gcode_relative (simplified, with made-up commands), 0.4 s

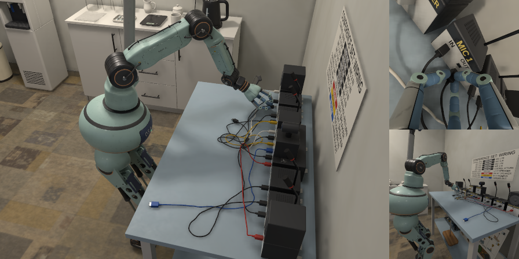R 608 320 49, 84 1 -55, 26 -89 37, 10, tips 0 -17 145, 7 4 142, -12 8 144. Base. Camera 596 -1158 1027, -20 76 -62, 97 25 0

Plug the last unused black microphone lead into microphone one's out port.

G91 G1 X10.3 Y0.3 Z0.0 A0.0 B0.0 C0.0 S0.0
